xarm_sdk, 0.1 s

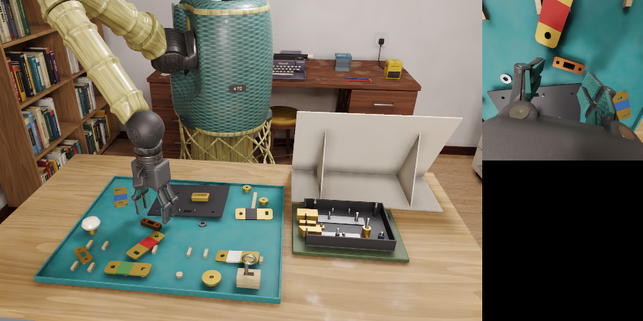R 634 -324 49, -1 0 -100, -66 -75 0, 71. Base. Camera 1492 -306 641, -85 21 -48, 24 97 0
arm.set_servo_cartesian([634.1, -324.0, 48.7, 179.9, 0.3, -41.3])
arm.set_gripper_position(542)
base.move(0.0, 0.0, 0.0)

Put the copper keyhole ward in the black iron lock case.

arm.set_servo_cartesian([632.3, -329.8, 47.5, 179.4, 0.0, -42.0])
